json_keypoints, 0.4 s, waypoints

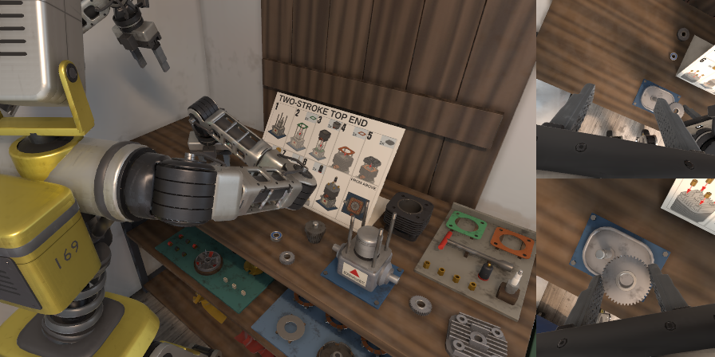R 463 -74 129, 32 8 -94, 26 -97 1, 56. L 536 118 385, 37 -8 -93, -21 -98 0, 74. Base. Camera -330 -466 679, 79 23 -57, 27 -96 -1
{"right": {"points": [424.3, -83.6, 242.0, 453.2, -37.5, 128.5, 472.6, -110.6, 129.0]}, "left": {"points": [491.7, 127.6, 496.3, 526.5, 72.2, 385.3, 546.0, 164.2, 385.3]}, "base": [0.0, 0.0, 0.000]}

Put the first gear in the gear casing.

{"right": {"points": [453.2, -46.2, 223.2, 477.2, -1.1, 109.8, 502.3, -61.7, 110.0]}, "left": {"points": [492.2, 127.0, 496.4, 527.1, 71.4, 385.5, 546.5, 163.3, 385.4]}, "base": [-0.1, 0.0, 0.000]}
